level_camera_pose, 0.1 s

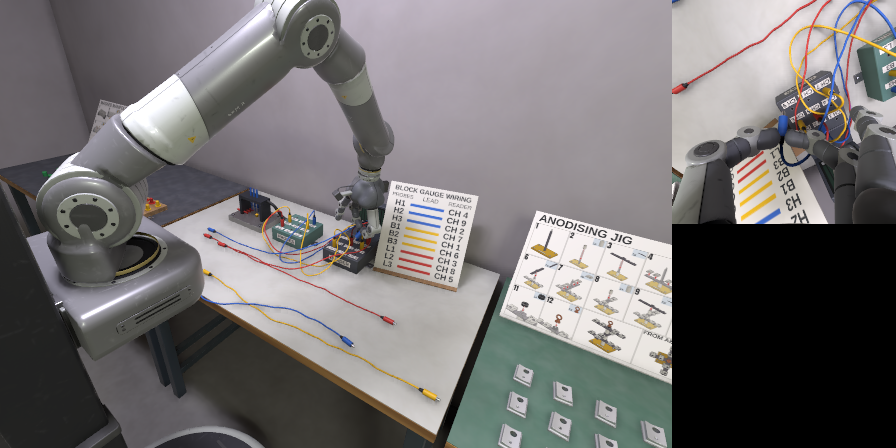R 96 510 884, -3 99 10, -41 -10 91, 5, tips 0 -17 158, 30 95 176, 0 11 161, -30 96 176. Camera 667, 2 49 87, 100 -4 0
R524628471497599510459490591005t500500500i500500500m500500500r500500500

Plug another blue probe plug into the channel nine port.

R524627474514598514473490596000t500514491m500480487
